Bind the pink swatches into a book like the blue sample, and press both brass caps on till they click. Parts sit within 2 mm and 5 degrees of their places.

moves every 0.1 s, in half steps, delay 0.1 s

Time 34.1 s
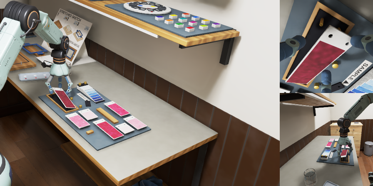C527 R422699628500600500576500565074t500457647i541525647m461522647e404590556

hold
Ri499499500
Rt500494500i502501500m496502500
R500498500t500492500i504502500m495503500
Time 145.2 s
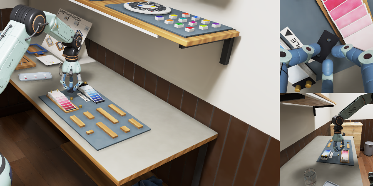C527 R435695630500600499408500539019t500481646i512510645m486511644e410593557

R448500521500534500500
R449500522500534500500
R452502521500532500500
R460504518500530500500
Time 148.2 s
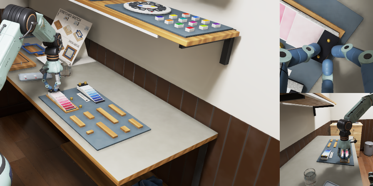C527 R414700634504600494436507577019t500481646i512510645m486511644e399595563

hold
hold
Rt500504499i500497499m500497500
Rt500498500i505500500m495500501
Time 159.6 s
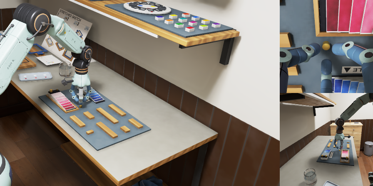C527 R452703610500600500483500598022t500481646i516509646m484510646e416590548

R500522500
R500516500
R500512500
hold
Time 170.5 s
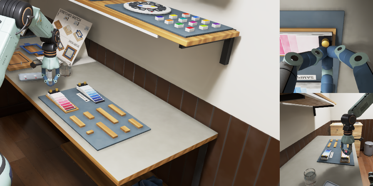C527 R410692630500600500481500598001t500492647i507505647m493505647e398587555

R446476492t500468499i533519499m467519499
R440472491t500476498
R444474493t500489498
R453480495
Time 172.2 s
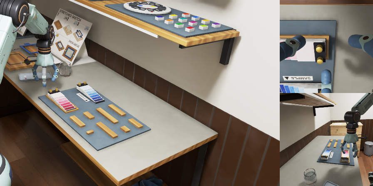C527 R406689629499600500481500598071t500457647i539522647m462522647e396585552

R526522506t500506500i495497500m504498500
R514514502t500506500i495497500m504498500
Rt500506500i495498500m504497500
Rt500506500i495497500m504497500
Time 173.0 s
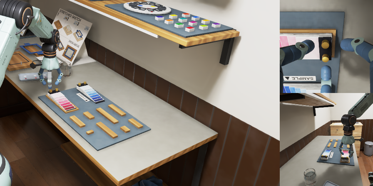C527 R411693630500600500481500598046t500472647i528516647m471516647e399587555

Rt500506500i495497500m504498500
Rt500506500i495497500m504498500
Rt500506500i495497500m504498500
Rt500506500i495497500m504498500
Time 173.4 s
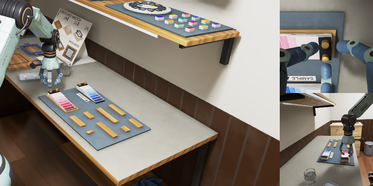C527 R410693630500600500481500598034t500479647i522513647m476514647e399587555

Rt500506500i495497500m504498500
Rt500506500i495497500m504498500
Rt500506500i495497500m504497500
Rt500506500i495497500m504497500
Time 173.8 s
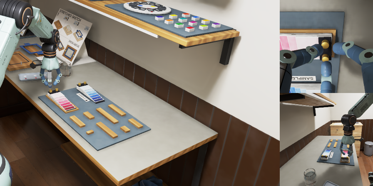C527 R410693630500600500481500598021t500487647i517509647m480512647e399587555

Rt500506500i495497500m504497500
Rt500506500i495497500m504498500
Rt500505499i494497499m505498500
Ri494497499m505498500
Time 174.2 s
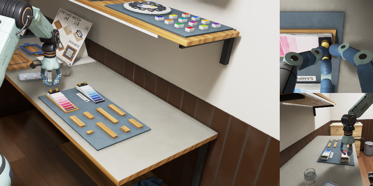C527 R410693630500600500481500598008t500494647i511506647m485509647e399587555

Ri495497500m505497500
R501508498t500501500i495497500m505497500
R503516495i495497499m505497500
R502518496m505497500
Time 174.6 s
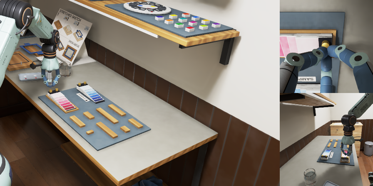C527 R411694629500600500481500598002t500494647i508505648m490506647e399587555

R501514498m505497499
Rt500503498i495497497m503498498
Rt500506497i492495495m505497496
Ri492495496
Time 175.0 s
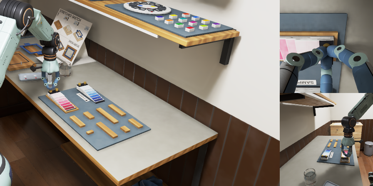C527 R411696629500600500481500598000t500494647i507504648m492505647e399588556

Rm505497497
R500502500
R500508500
R500514500t500504498i493496496
R500518500
R498520499t500508496i488493493m509494495
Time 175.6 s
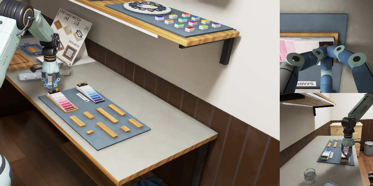C527 R411698629500600500481500598000t500494647i507504648m493505646e399589556

R498528499t500518489i477487483m520489486
R499536497t500526482i468481472m529483476
R499540497t500523486i472483477m525485481
R499544497t500519489i476486483m521488486
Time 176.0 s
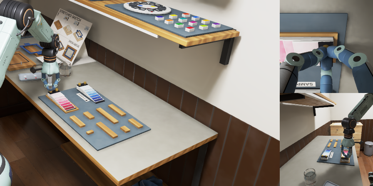C527 R411698629500600501481499598000t500495647i506504648m493504646e399589557

R499546497t500514492i481489487m516491490
Rt500510495i487492492m511494495
Rt500507497i490494495m507496497
hold
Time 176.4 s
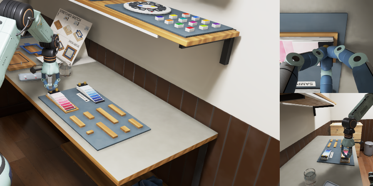C527 R411699629500600502481498598000t500495647i506504647m493504645e399589557

R499542497
R499530497
R499512497
R498496499
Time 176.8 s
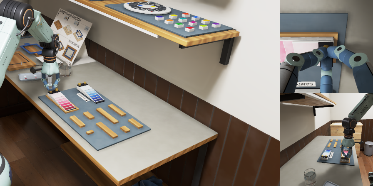C527 R411699629500600501481499598000t500495647i506505647m492505646e399589556

R498482499
R501472498i490493494
R501470498t500508496i489492493m509495495
R500482500t500509495i488492492m510494494
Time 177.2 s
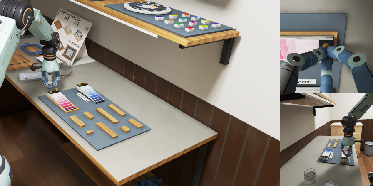C527 R411696629500600500481500598000t500495647i506505648m493505646e399588555

Rt500510495i487491492m511493494
Rt500511494i485491491m511493493
R500500500i485490489m512492492
R500500500500502500500t500512493i484490489
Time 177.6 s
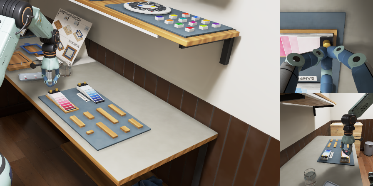C527 R411693629500600500481500598000t500495647i506504648m493504646e399587554

R500502500500512500500t500505496i491494493m507496495
R500504500500524500500t500493498i503501497m497502498
R500504500500532500500t500486500i511506499m490506501
R500504500500534500500t500486500i511507500m490506501
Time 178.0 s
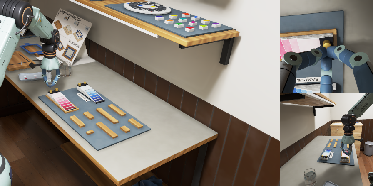C527 R411693629500600500493500600001t500492646i507504646m492505645e399587554

R500504500500536500500
R499504502500536500500
R499504502500538500500t500499500i502501500
R500504500500538500500
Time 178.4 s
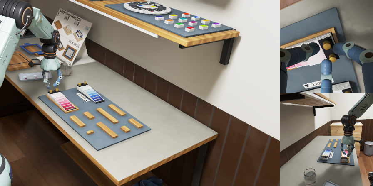C527 R411694629500600500520500598024t500479646i517511647m483510646e399587555

R500504500500538500500t500501500i500499500
R500504500500538500500
R500504500500538500500
R500504500500538500500
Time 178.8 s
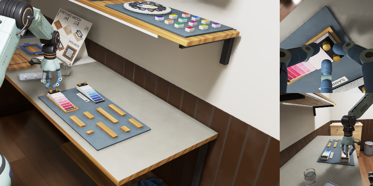C527 R411695629499600500547500588024t500480646i517510647m483510646e399588555

R500504500500536500500
R500504500501534498500
R500504500501532498500
R499504502500528500500
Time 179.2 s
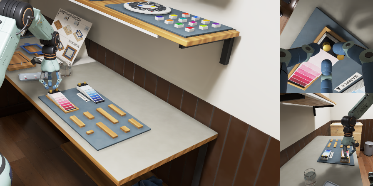C527 R411696629500600500569500572024t500480646i517510647m483510646e399588555

R499502502500516500500
R500502500500506500500
hold
hold
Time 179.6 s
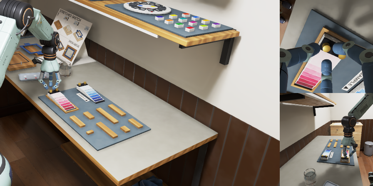C527 R411696629500600500576500565024t500480646i517510647m483510646e399588556

R500510500
R500520500
R500524500
R500520500
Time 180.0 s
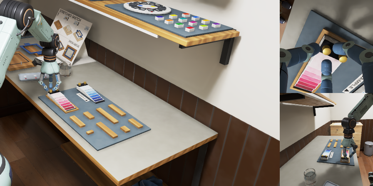C527 R411699629500600500576500565024t500480646i517510647m483510646e399589556

R500512500
hold
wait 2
Rt500504500i495497500m504497500
hold
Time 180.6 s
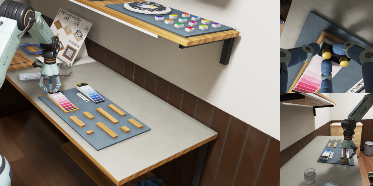C527 R411701629500600500576500565024t500480646i517510647m483510646e399590557

Rt500504500i495497500
Rt500504500i499500499m504497500
Rt500504500m504498500
Rt500504500m502499500
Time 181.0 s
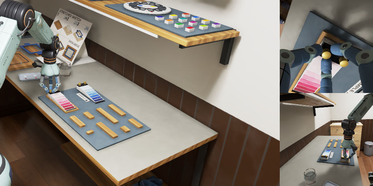C527 R411701629500600500576500565015t500485646i514508647m487507647e399590557

Rt500501500
Rt500503498i495497498m506496497
Rt500507496i489494495m511493493
Rt500510495i486492493m515491491
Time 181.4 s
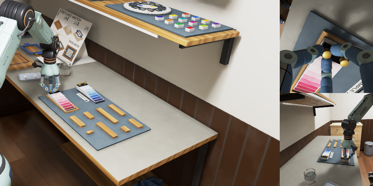C527 R411701629500600500576500565012t500487647i513508646m488507647e399590557

Rt500508496i490494495m512493493
Rt500506497i494497497m509494495
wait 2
R500498500
R500496500
R500494500
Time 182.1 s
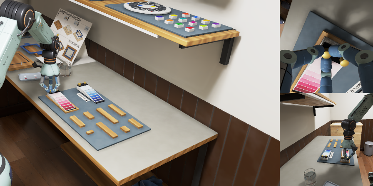C527 R411701629500600500576500565009t500488646i511506645m489506646e399590557

R500494500
hold
hold
hold
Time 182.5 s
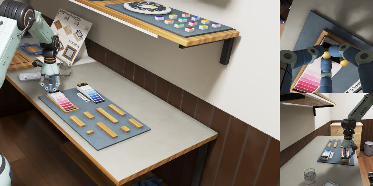C527 R411700629500600500576500565009t500488646i511506645m489506646e399590557

R500502500
R500504500
R500506500
R500504500
R500502500
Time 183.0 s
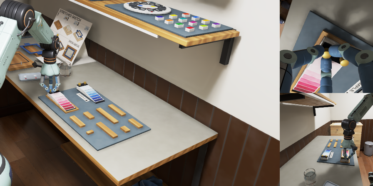C527 R411701629500600500576500565009t500488646i511506645m489506646e399590557

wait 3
Rt500503498i496498498m505497497
Rt500499500i499500500m501500500
Rt500498500i502501500m498501500
Rt500496500i504502500m496502500
Rt500496500i504502500
Rm497502500
Ri500501500
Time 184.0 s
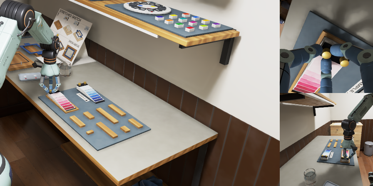C527 R411701629500600500576500565016t500484646i514508645m486508646e399590558

Ri499500500m498501500
R500496500
R500486500
R500478500t500499500i501500500m499501500
R500474500
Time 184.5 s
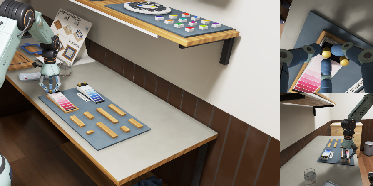C527 R411700629500600500576500565019t500482646i515509646m484509646e399589557

R500480500i502501501
hold
hold
R500500500
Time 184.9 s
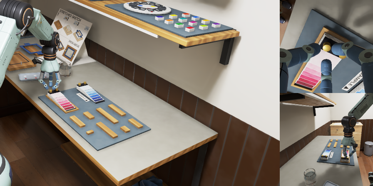C527 R411696629500600500576500565022t500481646i516509646m483510646e399588555

hold
R502500501500492500500
R505500504500482500500
R505500507500472500500
R505500507500468500500
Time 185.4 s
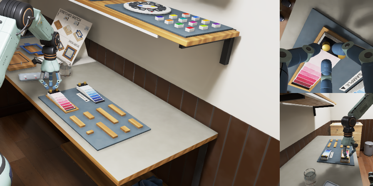C527 R411696630500600500572500570022t500481646i516509646m483510646e399588556

R508500506500466500500
R508500506500464500500
R508500506500462500500
R507500508500462500500
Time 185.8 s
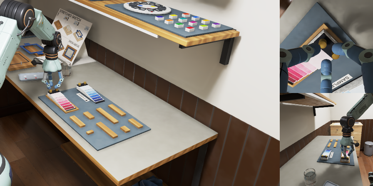C527 R413696631500600500552500586022t500481646i516509646m483510646e400589557

R507500508500462500500
R507500508500462500500
R508500506500462500500
R506500505500462500500
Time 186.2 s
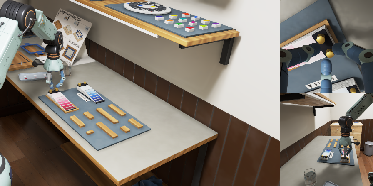C527 R414696633500600500525500597022t500481646i516509646m483510646e400590558

R505500507500462500500
R507500508500464500500
R507500508500468500500
R506500505500470500500
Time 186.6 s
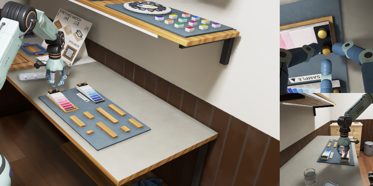C527 R416696634500600500497500600022t500481646i516509646m483510646e401592559

R505500504500478500500
R503500504500490500500
hold
hold
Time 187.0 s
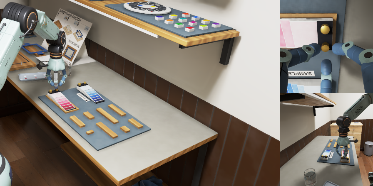C527 R417696635500600500481500598022t500481646i516509646m483510646e401592560

hold
R501512498
R502524496
R502526496
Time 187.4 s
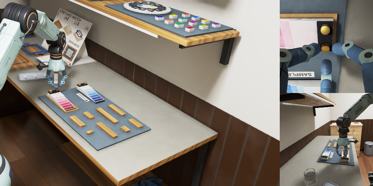C527 R417698635500600500481500598022t500481646i516509646m483510646e401593560

R501520498
R500512500
hold
hold
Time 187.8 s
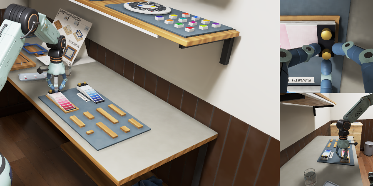C527 R417701635500600500482500598022t500481646i516509646m483510646e402594561

hold
Rt500504500i496498500m504498500
hold
Rt500504500i498499500
Rt500499500i501500499m504498500
Rm504498500
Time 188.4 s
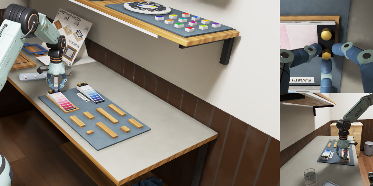C527 R417701635500600500482500598018t500483647i515510647m486508646e402594561

Rt500502500i497498499m501499500
Rt500506498i493495497m504497497
Rt500509496i489493495m508495494
Ri489493495
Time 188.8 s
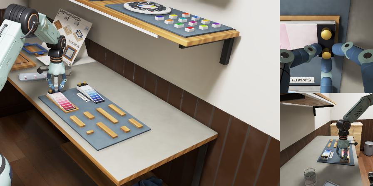C527 R417701635500600500482500598017t500483647i515510647m488507647e402594561

hold
Rt500509496i489491494m508496496
Rm508495496
Rt500510496i488489493m509495496
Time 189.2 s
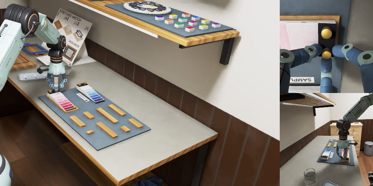C527 R417701635500600500481500598014t500484646i513512647m490506644e402594561

Rt500511495i487488492m510494495
hold
R498500499m510494494
R498498499
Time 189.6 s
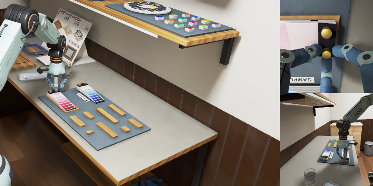C527 R417701635500600500481500598014t500484647i513512647m490506645e402594561

R498496499
R500496500t500510495i489490493m507496496
R500498500t500511495i488489492m507496496
R500498500i488488492m508496496
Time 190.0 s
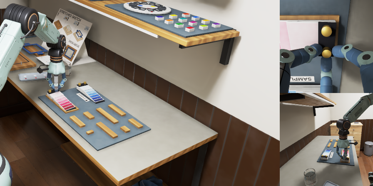C527 R417700635500600500481500598012t500484647i512512647m492504644e402594561

Ri489489493m506496497
Ri488488492m507496496
hold
hold
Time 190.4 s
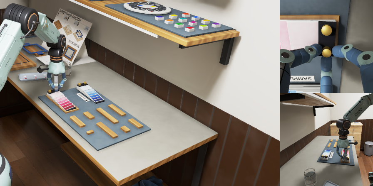C527 R417700635500600500481500598011t500484647i512512647m493504643e402594561

Rt500510495i489489493m505497497
Rt500511495i488488492m506496496
hold
hold
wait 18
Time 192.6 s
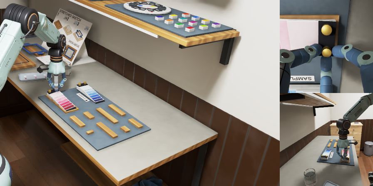C527 R417700635500600500481500598011t500484647i512512647m493504643e402594561

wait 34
Ri487489492
R500502500t500510495i489490493m505498497
R500504500t500504497i496494496m498501500
R497506501t500498499i503498499m491505502
Rt500496500i505499500m490506503
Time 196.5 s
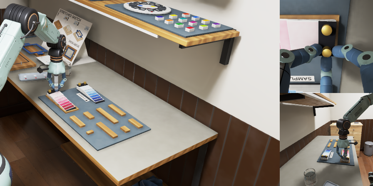C527 R417700635500600500481500598012t500484646i512512647m493504643e402594561

R498502499t500496501i506499501m490506504
Ri504499501m494504502
Rm498501500
hold
